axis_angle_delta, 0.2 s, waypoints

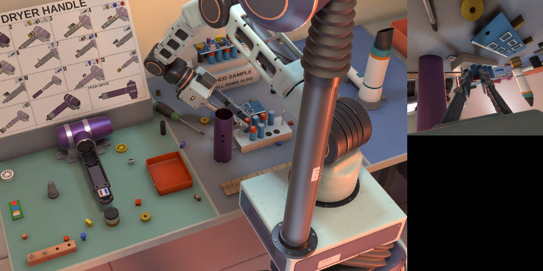R 425 -5 64, -53 -64 -56, 77 -64 0, 23. Base. Camera -633 562 1125, 67 -29 -68, -39 -92 0

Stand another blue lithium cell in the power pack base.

position: 0.0 0.0 1.7; rotation: 0.84 -0.54 -0.02 0.2
base: 0.0 0.0 0.0
